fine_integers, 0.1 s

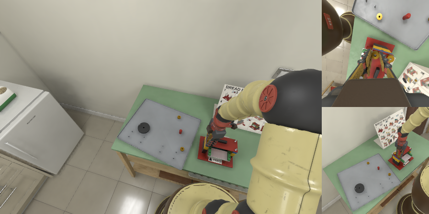R 407 -123 172, 0 -1 -100, 100 1 0, 25. Base. Camera 51 186 974, 62 -4 -79, -6 -100 0
40722,-12258,17236,22094,22251,-150,2470,0,0,0

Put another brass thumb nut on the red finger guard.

40742,-12303,17200,26789,16225,-96,117,-1,-1,0
